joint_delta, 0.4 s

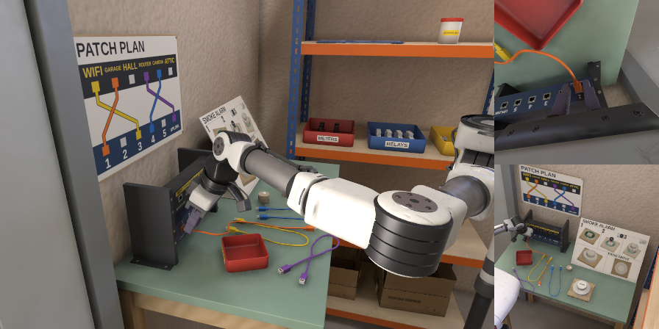R joints -67 93 86 102 -77 -71 -40, 828 143 991, 46 2 -89, -4 100 0, 24. Torso joints 668. Camera 476 733 1407, 32 -87 -37, -94 -35 0

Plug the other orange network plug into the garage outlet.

R450504446546385501731500 T498
